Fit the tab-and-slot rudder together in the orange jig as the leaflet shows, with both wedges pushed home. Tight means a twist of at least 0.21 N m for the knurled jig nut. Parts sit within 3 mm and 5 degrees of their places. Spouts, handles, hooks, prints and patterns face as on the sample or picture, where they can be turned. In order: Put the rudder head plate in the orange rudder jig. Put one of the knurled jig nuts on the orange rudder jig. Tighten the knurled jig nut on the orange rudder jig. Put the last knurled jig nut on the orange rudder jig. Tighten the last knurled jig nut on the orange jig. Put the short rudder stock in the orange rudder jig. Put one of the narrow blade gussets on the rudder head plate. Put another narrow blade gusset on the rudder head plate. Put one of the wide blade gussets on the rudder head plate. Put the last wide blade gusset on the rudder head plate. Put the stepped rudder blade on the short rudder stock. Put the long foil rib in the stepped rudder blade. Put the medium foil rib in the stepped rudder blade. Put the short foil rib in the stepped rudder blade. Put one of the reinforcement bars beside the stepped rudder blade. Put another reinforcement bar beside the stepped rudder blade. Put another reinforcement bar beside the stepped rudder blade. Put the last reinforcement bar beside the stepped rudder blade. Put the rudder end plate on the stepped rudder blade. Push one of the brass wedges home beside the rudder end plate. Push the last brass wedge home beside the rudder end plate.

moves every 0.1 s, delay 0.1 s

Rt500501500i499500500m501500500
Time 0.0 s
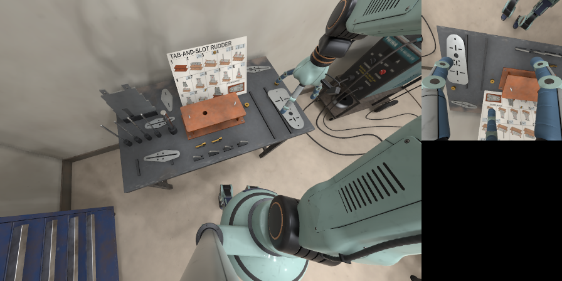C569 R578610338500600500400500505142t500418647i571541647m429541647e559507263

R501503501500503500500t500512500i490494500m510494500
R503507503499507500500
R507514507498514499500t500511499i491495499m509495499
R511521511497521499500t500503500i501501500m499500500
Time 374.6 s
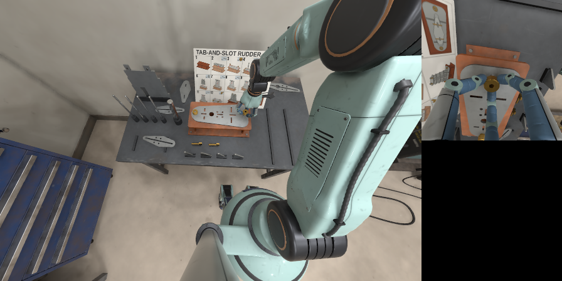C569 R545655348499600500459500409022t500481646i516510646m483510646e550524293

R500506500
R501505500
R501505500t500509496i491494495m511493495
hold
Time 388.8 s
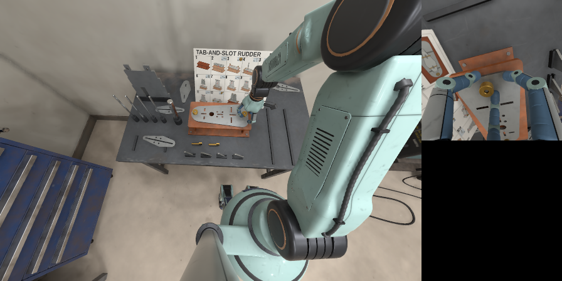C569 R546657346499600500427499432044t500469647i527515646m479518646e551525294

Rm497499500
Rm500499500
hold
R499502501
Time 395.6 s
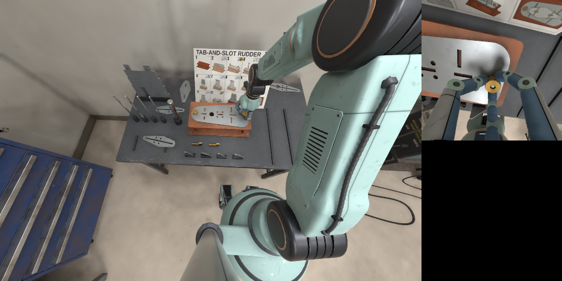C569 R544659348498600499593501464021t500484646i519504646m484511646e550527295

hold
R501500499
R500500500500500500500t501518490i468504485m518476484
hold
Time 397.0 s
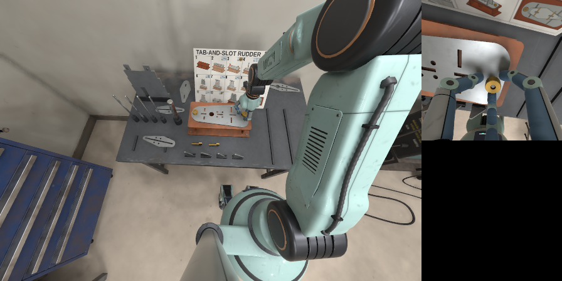C569 R544659348498600499593501464044t500470646i527512647m473516647e550527295

Ri502503500
hold
Ri499500500
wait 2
R500489499500501500500t500505500i496498500m505497500
R496479499500500500500
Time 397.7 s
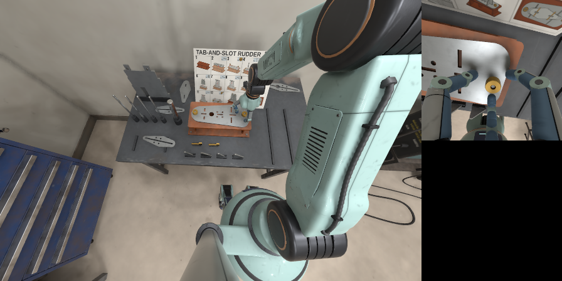C569 R544658348498600499593501464057t500464646i532518646m469518647e550527295

R477478499500494499500i496498500m505497500
R457483501500487499500t500504500i496498500m505497499
R444484502500482500500t500504500i496498500
R440483502500481500500t500501500i499500500m501499500
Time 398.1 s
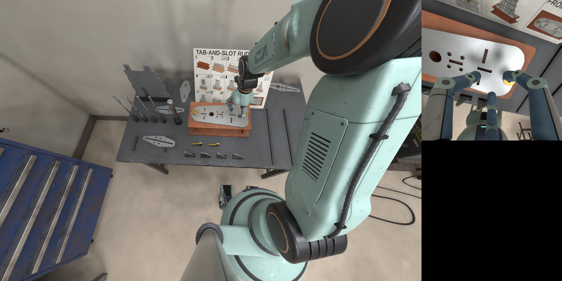C569 R531650348500600500597500476045t500470646i527516646m475515647e546523291

R439483501500481500500t500505499i493496498m507496498
R440484501500481500500t500501500i498499500m501500500
R440483502500481501500t500507498i491495497m508495497
R440483502500481501500t500499501i501500501m498502501
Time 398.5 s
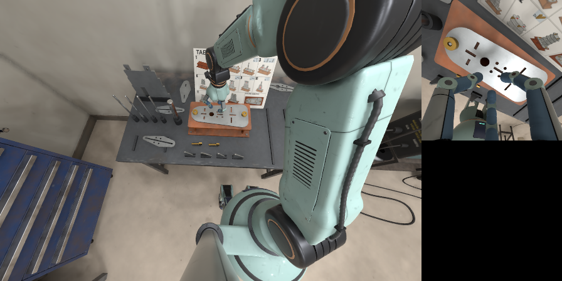C569 R505642349500600500600500505036t500473646i522513646m479512646e535523289

R440483502500481501500
R440484502500481500500
R440484502500481500500i502501501
R441484502500482501500m499500500
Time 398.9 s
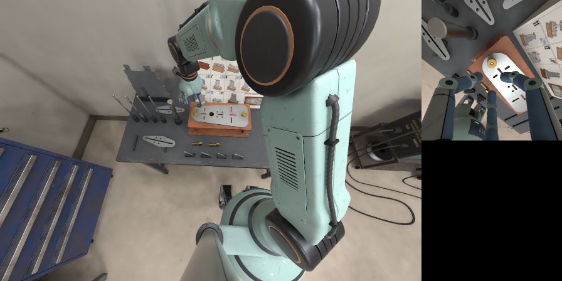C569 R478635349501600500594499534038t500473647i523513646m477514646e524527289

R446485502500483501500
R453488501500485500500
R469496501500490500500
R484504501500495501500
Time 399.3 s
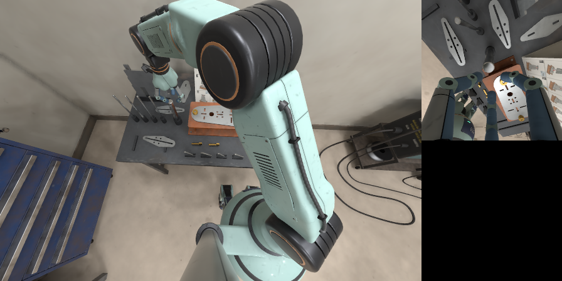C569 R456629350501600500584499555038t500473647i523513647m477513646e512534290

R495505500
R499502500
hold
hold
hold
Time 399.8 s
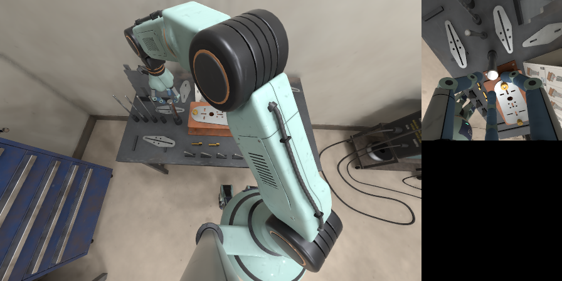C569 R454630350500600500582500557038t500473647i523513647m477513646e510537290

hold
R500500501
hold
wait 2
R498509501500499500500
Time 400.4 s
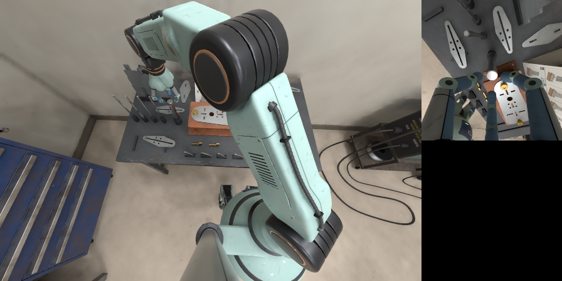C569 R454630350500600500582500557038t500473647i523513647m477513646e510537291

R496518503500498500500
R497523503
R499523501
R500521500
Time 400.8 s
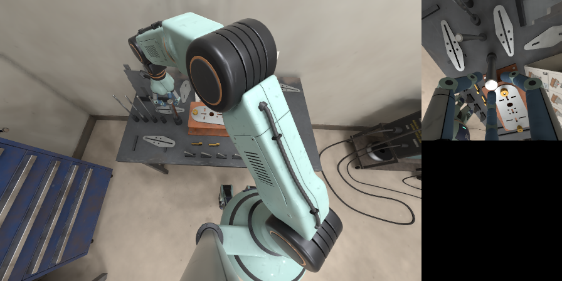C569 R453638351500600500581500558038t500473647i523513647m477513646e508540292

R500516500
R500509500
hold
hold
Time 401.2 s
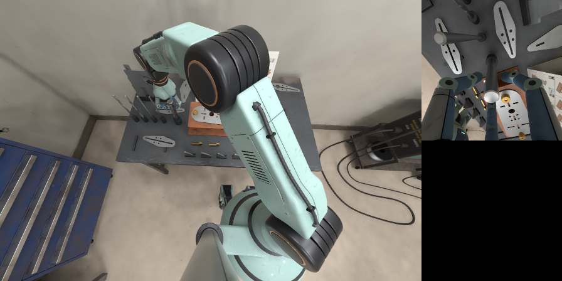C569 R452644351500600500581500558038t500473647i523513647m477513646e507543294

hold
Rt500506500i495497500m504498500
hold
Rt500506500m504498500
Rt500506500i495497500m504498500
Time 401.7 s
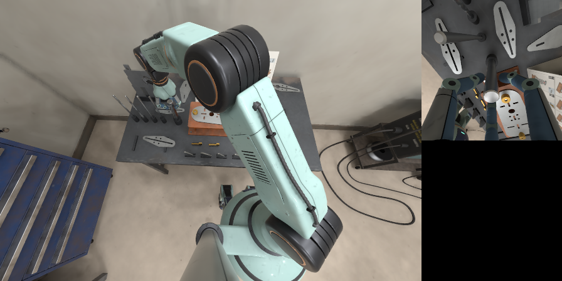C569 R452644351500600500581500558030t500478647i520511647m480512646e507543294

Rt500506500i495497500m504498500
Rt500506500i495497500m504498500
Rt500500499i495497499m501499500
Rt500505498i495497497m505497498
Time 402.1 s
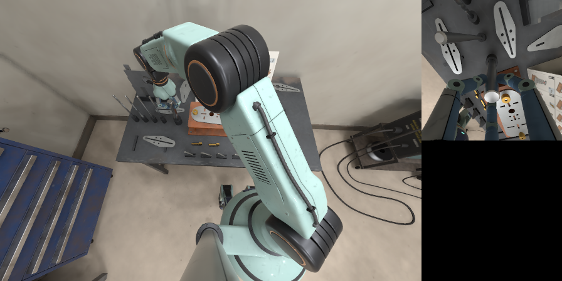C569 R452644351500600500581500558022t500482648i516509647m482511647e507543294

Rt500512494i486492492m513492493
Rt500515493i484491490m517490491
hold
hold
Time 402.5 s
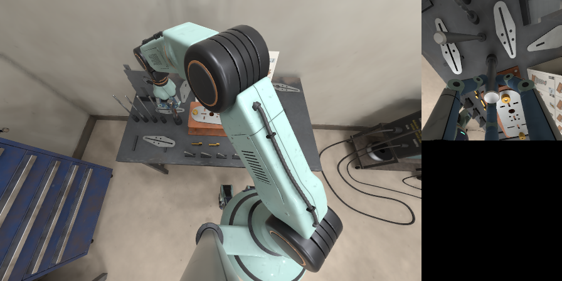C569 R452644351500600500581500558019t500483646i514508646m483510646e507543294

R500498500i486491492m515491492
R500496500501499500500
R500495500
R501493500t500514493i483490490m517489490
R501493500t500516492i482489489m519488489
R500494500i481489488m520487488
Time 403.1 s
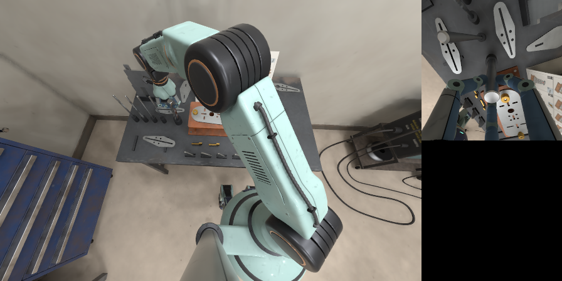C569 R453643351500600501581499559019t500483646i514508646m484510646e507542293

hold
R500494499m519488488
hold
hold
